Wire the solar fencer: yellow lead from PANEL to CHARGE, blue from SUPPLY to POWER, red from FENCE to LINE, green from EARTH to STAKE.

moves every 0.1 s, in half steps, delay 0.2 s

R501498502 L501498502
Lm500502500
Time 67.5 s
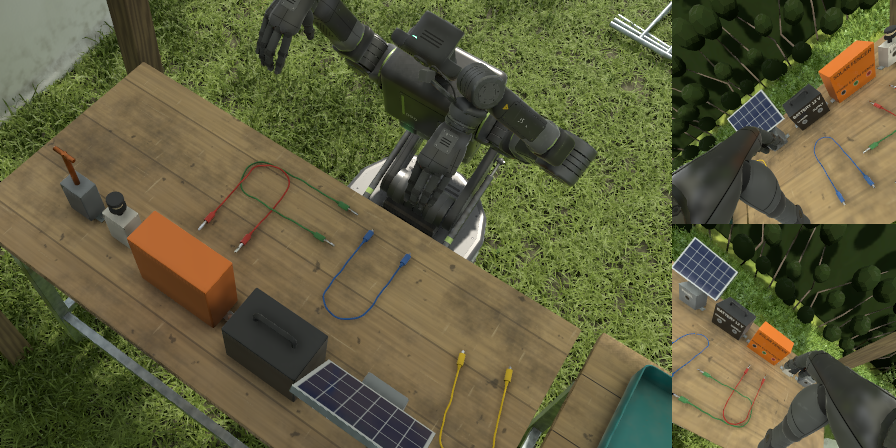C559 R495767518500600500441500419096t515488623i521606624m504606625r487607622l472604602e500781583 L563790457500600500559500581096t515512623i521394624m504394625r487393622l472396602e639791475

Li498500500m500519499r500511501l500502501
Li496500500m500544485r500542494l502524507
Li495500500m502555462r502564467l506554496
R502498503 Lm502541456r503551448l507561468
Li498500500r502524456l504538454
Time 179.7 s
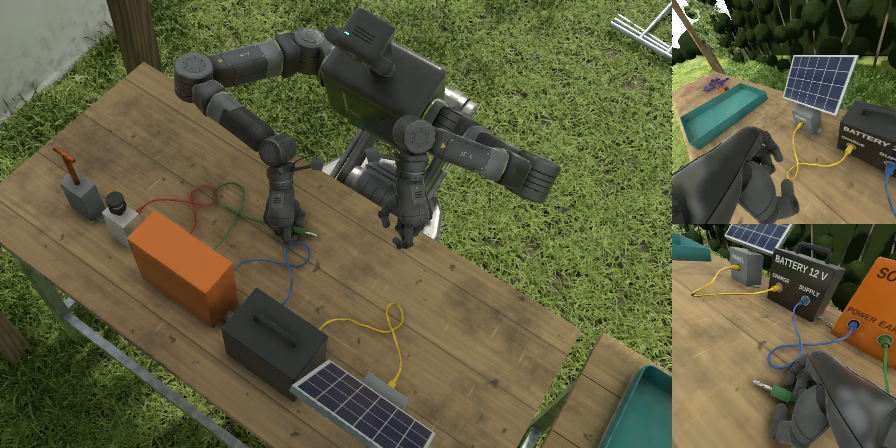C559 R500881476536593489471500404014t517526606i517567608m506544574r490540566l478539559e432836560 L548818440467593484457500590015t517474606i517432608m507457574r490460566l478461560e625805472

Ri500495500
R501498502t500502500i501495500
Rt500502500i501495500
Rt500503500i500495500
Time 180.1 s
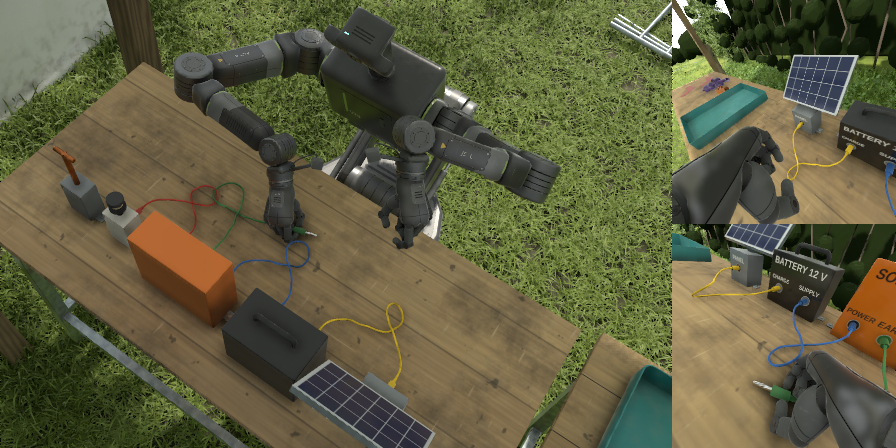C559 R500880476536593489471500404007t517531606i518562608m506544574r490540566l478539559e432836560 L548818440467593484457500590015t517474606i517432608m507457574r490460566l478461560e625805472

Rt500503499i500496498
R499496503t501512493i502488492m500500498r500500498l501500498
R499486503t503521487i505480485m500500497r500500497
R499472503500502500500t503523485i505479484m500500497l501500497
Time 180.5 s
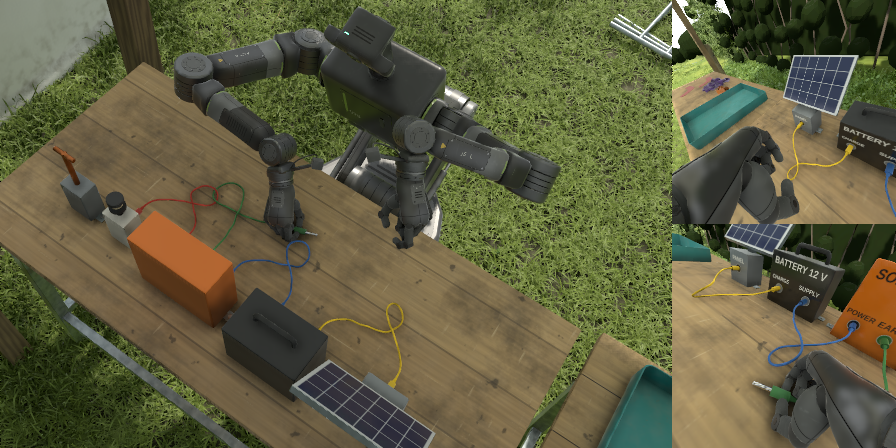C559 R500880476536593489471500404004t517532607i518558609m506544574r490540566l478539559e432836560 L548818440467593484457500590015t517474606i517432608m507457574r490460566l478461560e625805472

R498450504t503524485i505477483m500500497r500500497e503470505
R491432505500506500500m500500497r500500497l500500498e504460510
R471416511498514501500m500500497l500500498e499456524
R449414517500526500500m500500497r500500497l500500498e494458536
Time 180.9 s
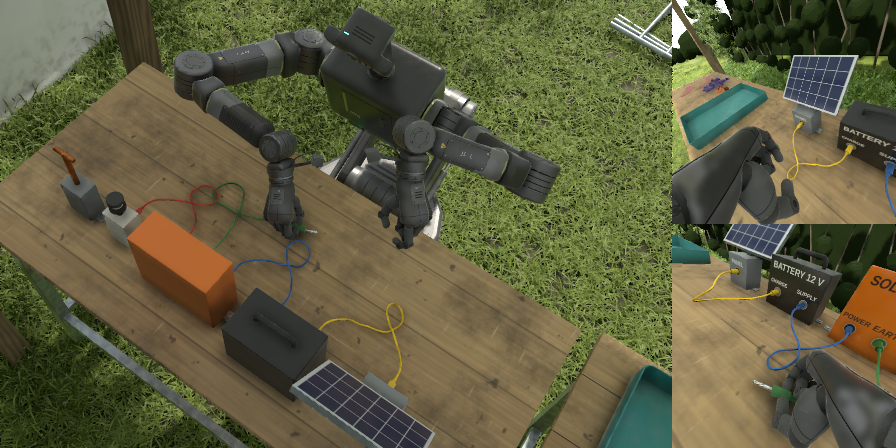C559 R500874476536593489470500405001t518534606i519557608m506544570r490540562l479539556e433830561 L548818440467593484457500590015t517474606i517432608m507457574r490460566l478461560e625805472

R427422526500536500500e490462548
R412436533500542500500m500500497r500501497l500501498e487468555
R404454538500546500500
R400466540500548500500i505476482m501500497l500501498
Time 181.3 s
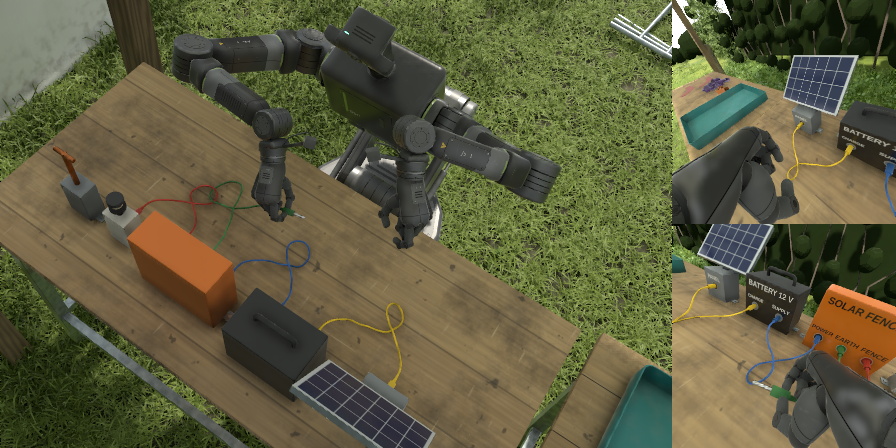C559 R488858479533593482452500412001t518534606i519557608m506544566r490540559l479540554e431822571 L548818440466593484457500590015t517474606i517432608m507457574r490460566l478461560e625805472

R399478546500548500500
R401488549500546500500m500501498r500501499l500501499
R400494552500546500500
R400498552501546502500e490504556
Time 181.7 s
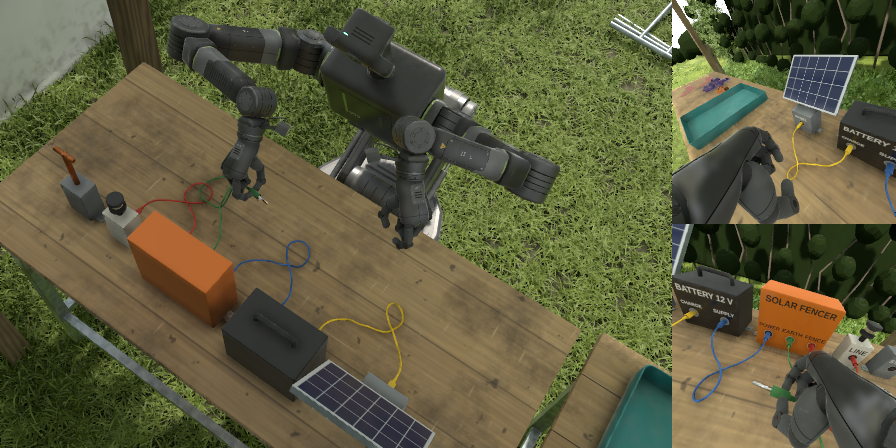C559 R470852486526593473429500430001t518534607i519557609m507544563r490541557l478541552e429821580 L548818440467593484457500590015t517474606i517432608m507457574r490460566l478461560e625805472

R399498550501546502500t503524483r499501499e492504552
R399498550501546502500e494504548
R402498551500546500500
R402498551500546500500
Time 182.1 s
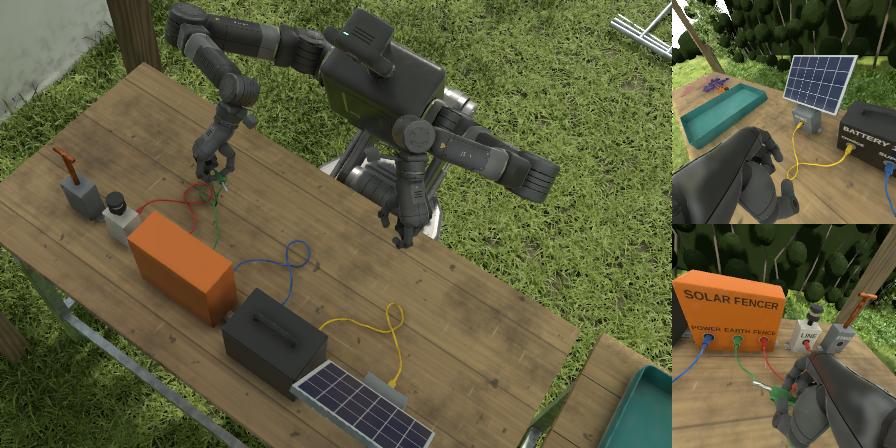C559 R449852496516593466410500457002t518534607i519557609m506545562r490542556l478542551e426823592 L548818440467593484457500590015t517474606i517432608m507457574r490460566l478461560e625805472

R399498550500546500500
R400500548501546502500
R401508545501546502500
R400514540501548502500
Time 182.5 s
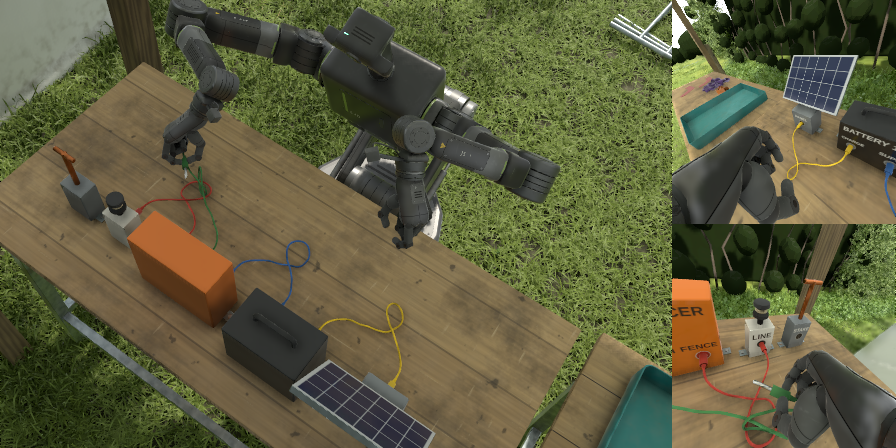C559 R428851506505592462401500488001t518534606i519557609m506545562r490542556l478542551e425825600 L548818440467593484457500590015t517474606i517432608m507457574r490460566l478461560e625806472

R401528530500548500500e498508497
R404542519500550500500e497508483
R408554507501548502500e496510467
R417560499501544502500
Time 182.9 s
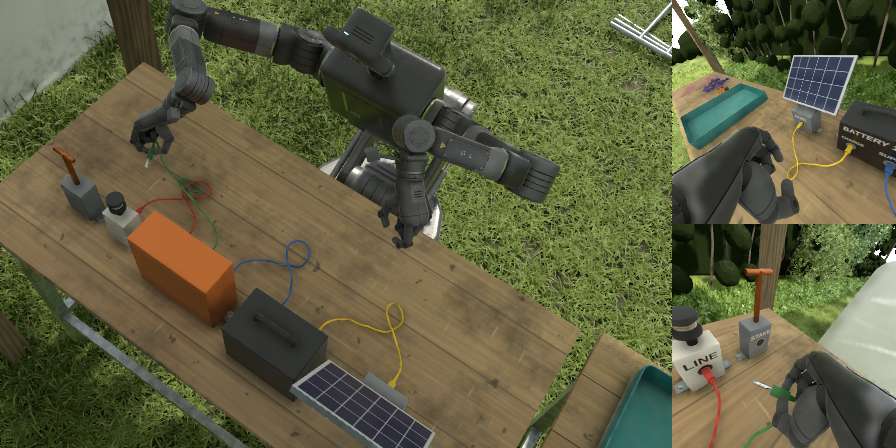C559 R407855514493593463402501521001t518534606i519557609m506545562r490542556l478542551e425828603 L548818440467593484457500590015t517474606i517432608m507457574r490460566l478461560e625805472

R428550486501536502500
R440534476498528501500
R462514472498518501500
R478504476498510501500
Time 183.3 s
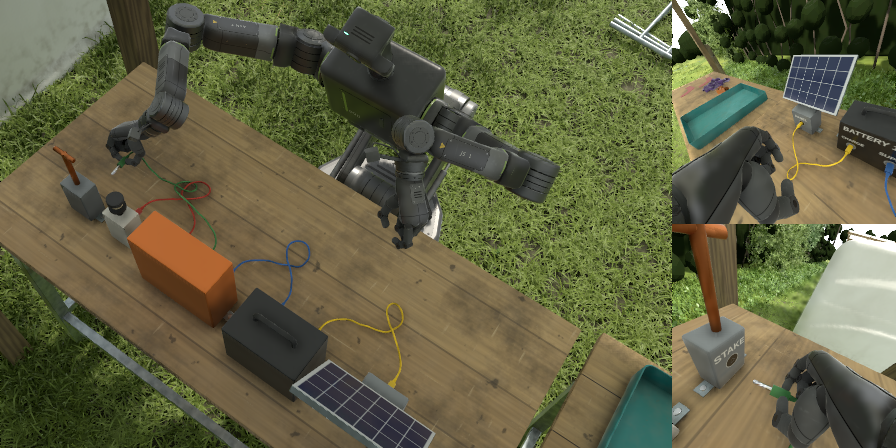C559 R389867514482593468413500550001t518534606i519557609m506545562r490542556l478542551e424830595 L547818440467593484457500590015t517474606i517432608m507457574r490460566l478461560e625805472

R489496483501504502500
R495496491
R498498497
R499498498
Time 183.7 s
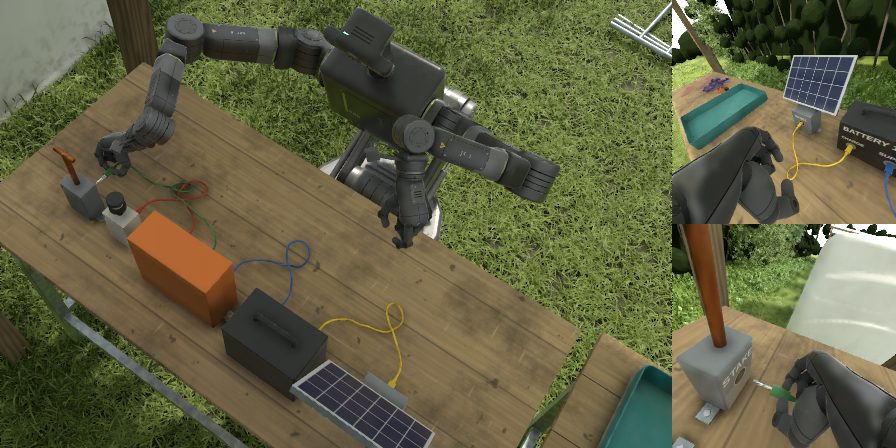C559 R383869508479593469418500557001t518534606i519557609m506545562r490542556l478542551e425831587 L548818440467593484457500590015t517474606i517432608m507457574r490460566l478461560e625805472

hold
hold
hold
hold
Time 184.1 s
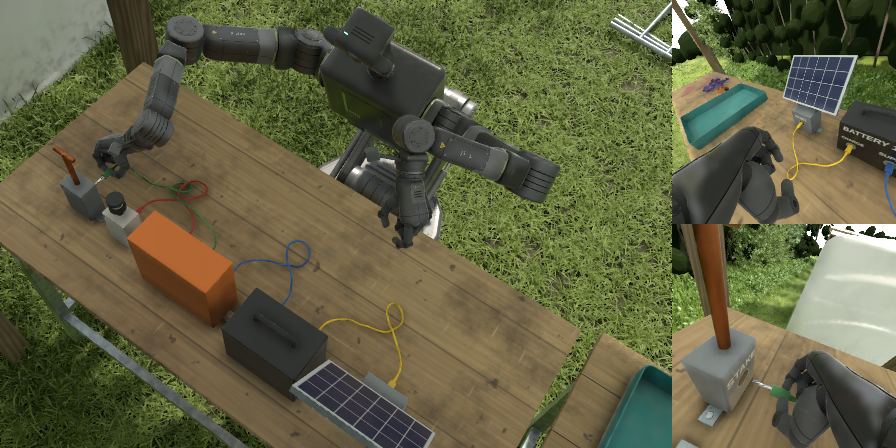C559 R382869508478593469418500557001t518534606i519557609m506545562r490542556l478542551e425830586 L548818440467593484457500590015t517474606i517432608m507457574r490460566l478461560e625805472

R498498497
R495496491
R496496490502500499500t503523484i506476480r500501500l500500499
R496496490
R496498493
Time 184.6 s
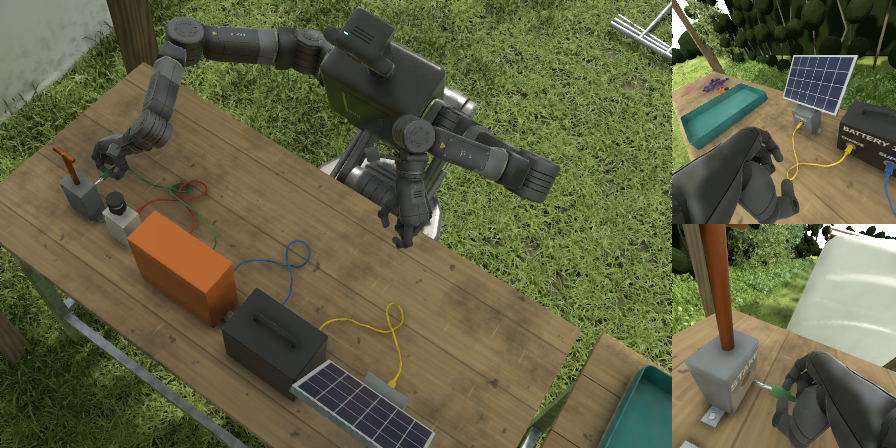C559 R381869506479593469418500557001t518534606i519557609m506545562r490542556l478542551e425830585 L548818440467593484457500590015t517474606i517432608m507457574r490460566l478461560e625805472

R495498491
R494496490
R494496490
hold
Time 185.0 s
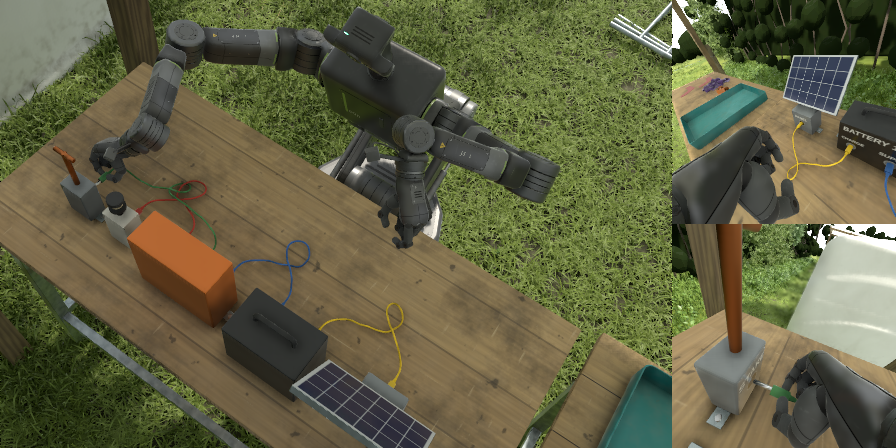C559 R380869504479593470418500557002t518534607i518557609m506545562r490543556l478542551e425830583 L548818440467593484457500590015t517474606i517432608m507457574r490460566l478461560e625805472

hold
hold
R498496497
R495496491
R494498487
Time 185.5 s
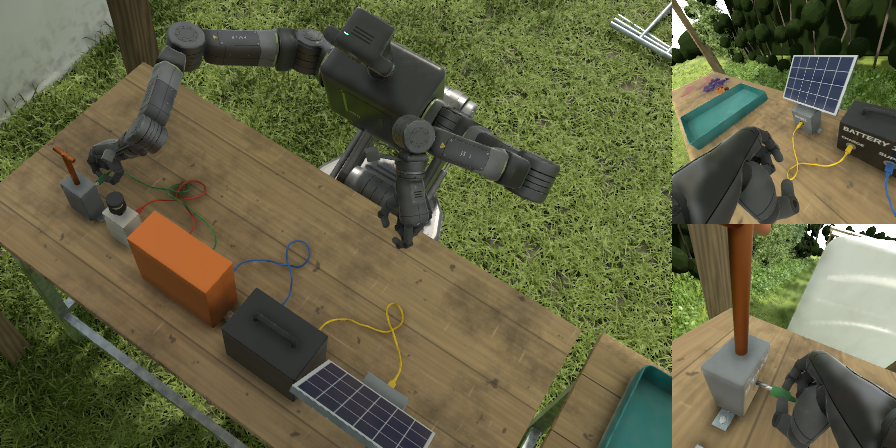C559 R379869503479593470418500557002t518534607i518557609m506545562r490543556l478542551e426830581 L548818440467593484457500590015t517474606i517432608m507457574r490460566l478461560e625805472

R494498487
R496498486500500500500
R495498484
R495498484
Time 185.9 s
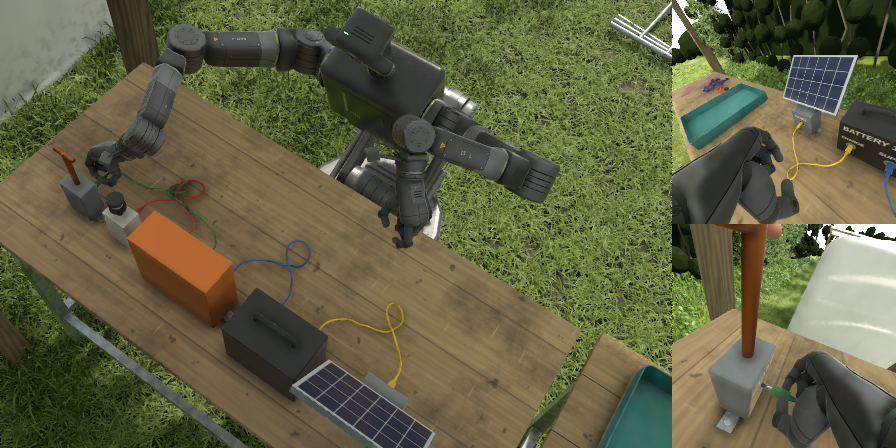C559 R378869501479593470418500557002t518534606i518557609m506545562r490543556l478542551e427830577 L548818440467593484457500590015t517474606i517432608m507457574r490460566l478461560e625805472

R494498483
R495498480
R495498480
R494498478
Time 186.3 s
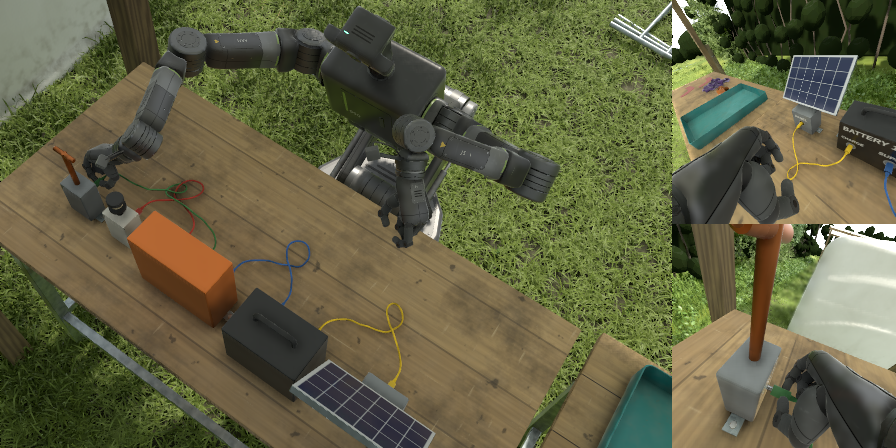C559 R377869499479593471418500558001t517535606i518557609m506545562r490543556l478542551e427830575 L548818440467593484457500590015t517474606i517432608m507457574r490460566l478461560e625805472

R496498479
R497498480t504523484i506476481
hold
hold
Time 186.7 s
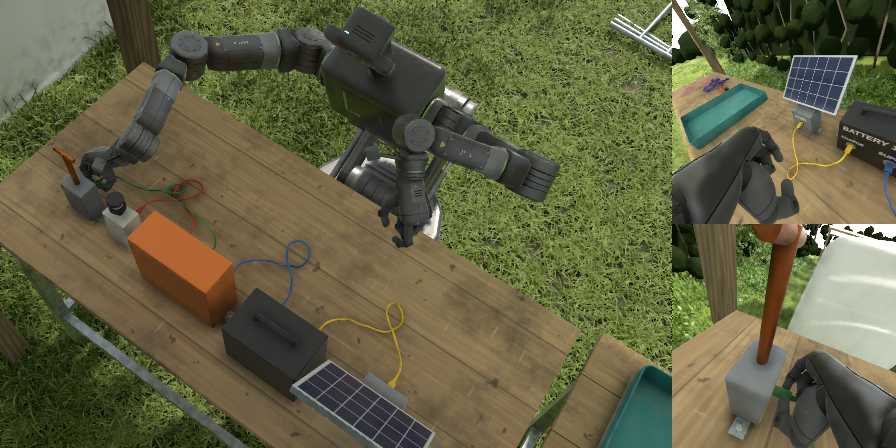C559 R376868498479593471419500558001t516535606i518558609m506545562r490543556l478542551e428831572 L548817440466593484457500590015t517474606i517432608m507457574r490460566l478461560e625805472

hold
hold
R499498491
R500498500
R500498504
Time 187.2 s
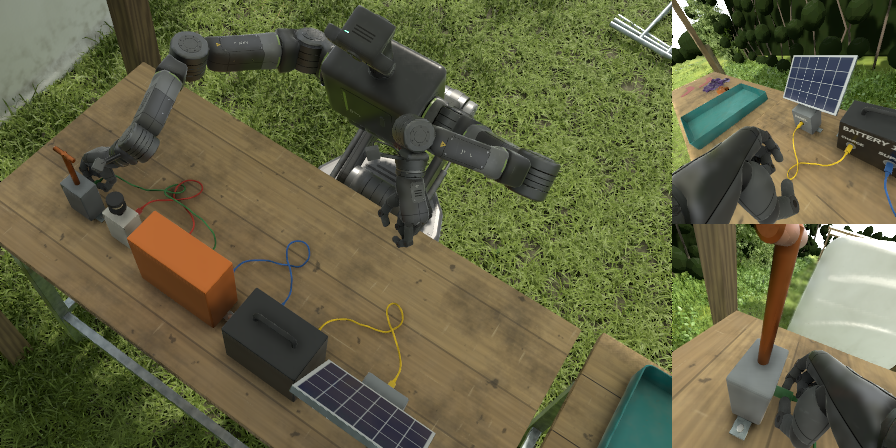C559 R376868497479593471419500558001t515535605i518558609m506545562r490543556l478542551e428831572 L548818440467593484457500590015t517474606i517432608m507457574r490460566l478461560e625805472

R501498509
hold
Rt503518489i504481487
Rt501507497i502493497
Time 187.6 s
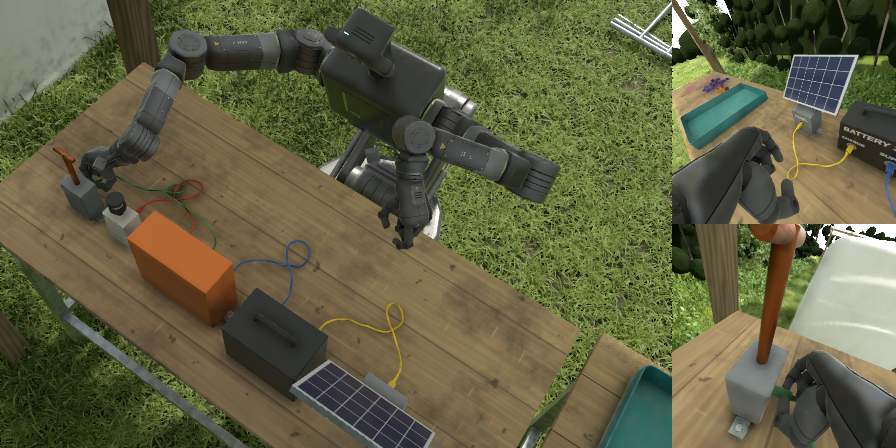C559 R376869498479593470418500557001t516535606i518558609m506545562r490543556l478542551e428831574 L548818439467593484456500590015t517474606i517432608m507457574r490460566l478461560e625805472

R501498502t499500500i500501500
Rt499499500
Rt499498499i499502499
Rt499497500i499502500
Rt500494500i499506499m500499502r500499501l500499501
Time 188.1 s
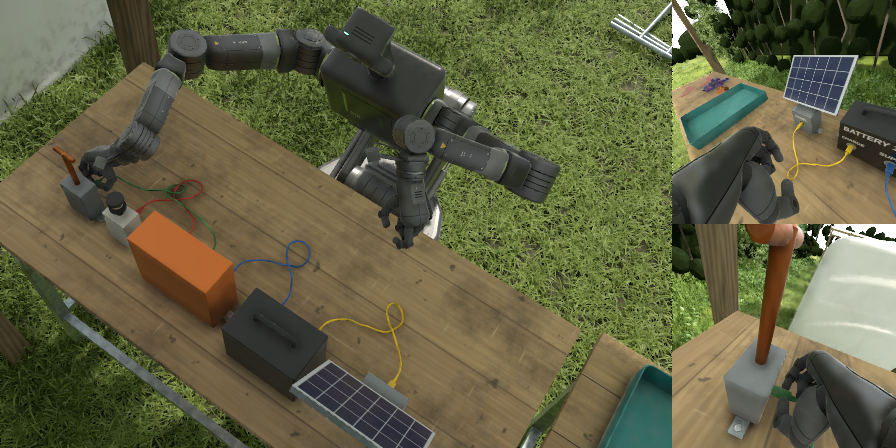C559 R376868498479593470418500557003t516534607i518559609m506545562r490543556l478542551e428830574 L548818440467593484457500590015t517474606i517432608m507457574r490460566l478461560e625805472

Rt500490501i499509499m500499506r500500503l501497503
Ri499507499m500500507r500498506l500499504
Rt501498500i500503500m500500506r500499503l501499503
R504492502m500500506r500497504l501500505
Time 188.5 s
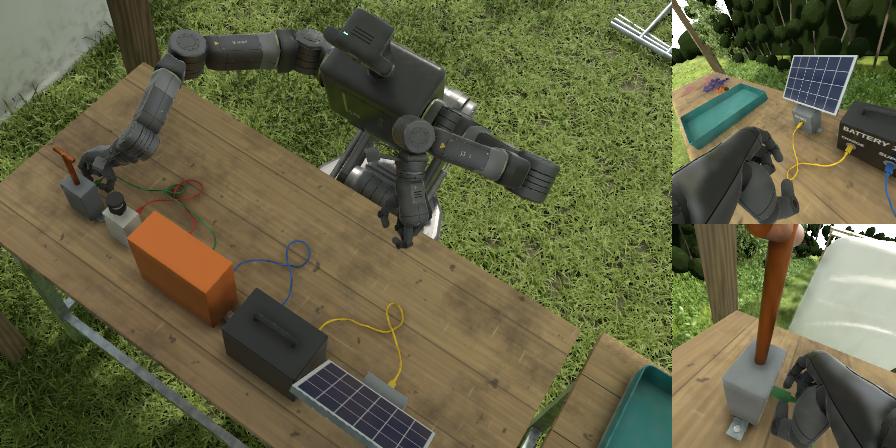C559 R375869498479593471418500557015t516525607i517567608m506544566r490542558l478539552e427831575 L547818440467593484457500590015t517474606i517432608m507457574r490460566l478461560e625805472

R508480509r500498504
R514464519m500500503l501500504
R521446530500498500500t500501500
R532432541500494500500r500501501
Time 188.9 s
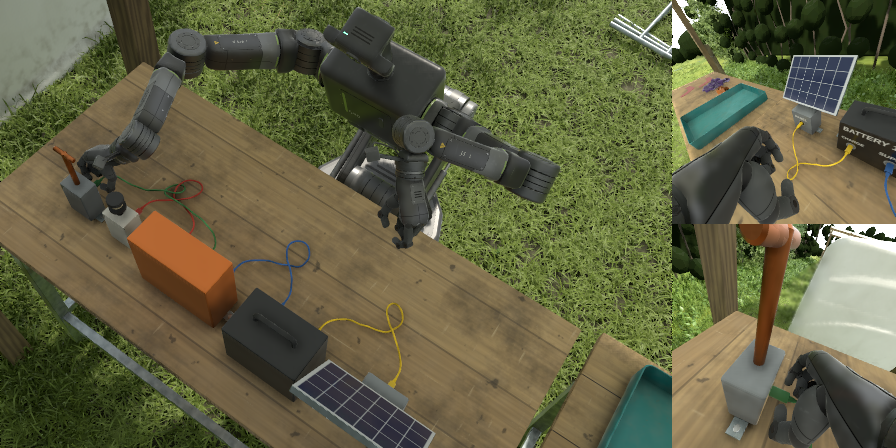C559 R376866499479593470418500557016t517525606i517568608m506544573r490539564l479539558e427829577 L547818440467593484457500590015t517474606i517432608m507457574r490460566l478461560e625805472

R546424552500488500500r500501501l500500501
R558422560500482500500
R562426563499476498500
R561430561499474498500
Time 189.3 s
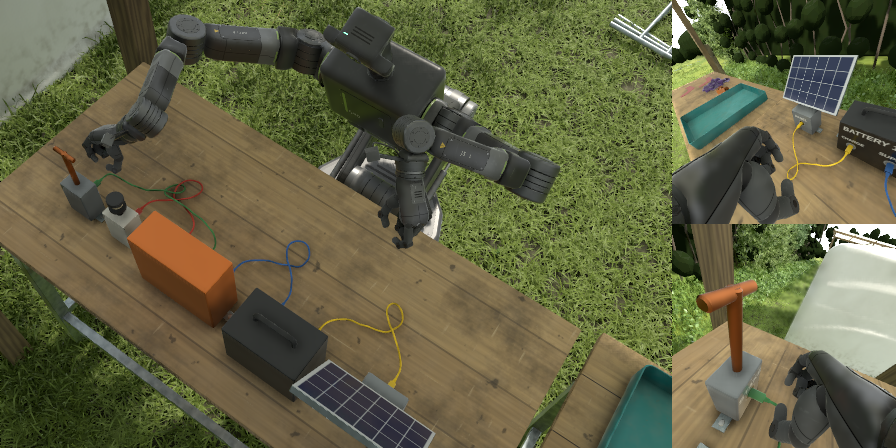C559 R382855506480593469416500554015t517526607i517568608m506544574r490540565l479539559e426825585 L548818440467593484457500590015t517474606i517432608m507457574r490460566l478461560e625805472

R554440554500478500500e503488562
R541452540500482500500e504490545
R530466529500488500500e504492530
R518480517
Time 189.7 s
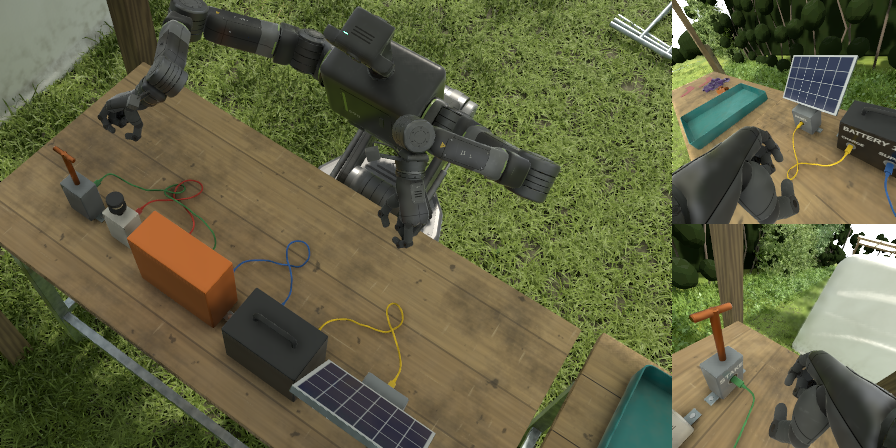C559 R394841518485593466408500540015t517526607i517568608m506544574r490540566l479539560e426822600 L548818440467593484457500590015t517474606i517432608m507457574r490460566l478461560e625805472

R510490508500496500500
hold
hold
hold
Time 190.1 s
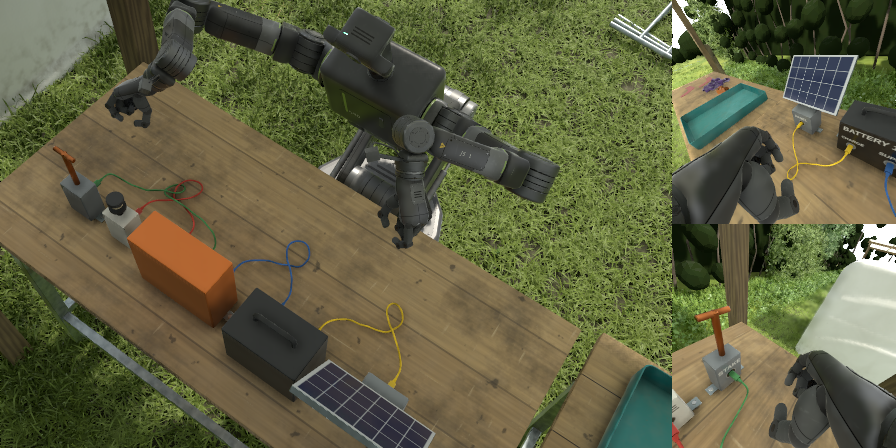C559 R398837522487593465406500534015t517526607i517568608m506544574r490540566l479539560e427821604 L547818440467593484457500590015t517474606i517432608m507457574r490460566l478461560e625806472

hold
hold
hold
hold
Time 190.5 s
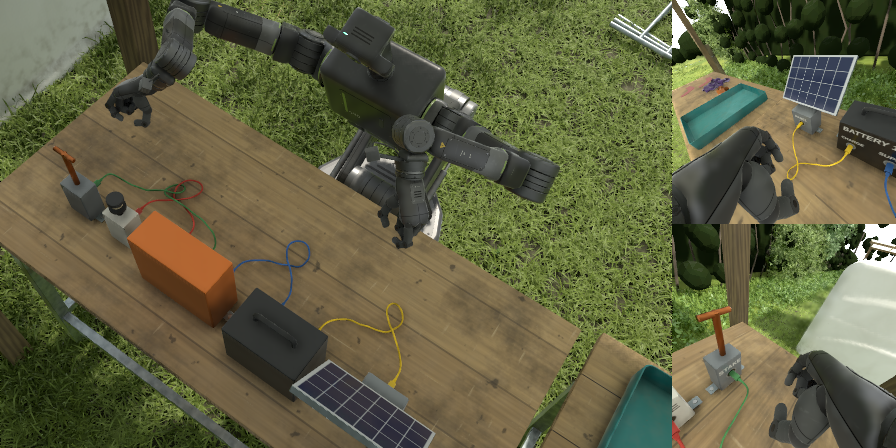C559 R398837522487593465406500533015t517526607i517568608m506544574r490540566l479539560e427821604 L547818440467593484457500590015t517474606i517432608m507457574r490460566l478461560e625806472

hold
hold
hold
hold
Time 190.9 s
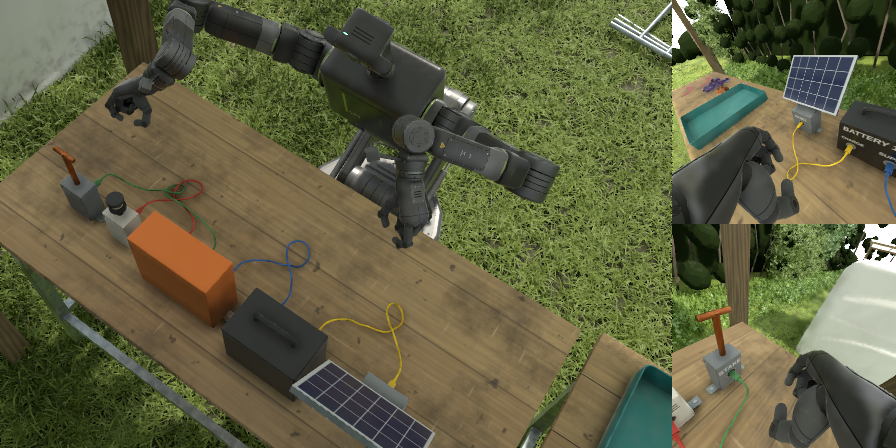C559 R398837522487593465406500534015t517526607i517568608m506544574r490540566l479539560e427821604 L547818440467593484457500590015t517474606i517432608m507457574r490460566l478461560e625806472

done
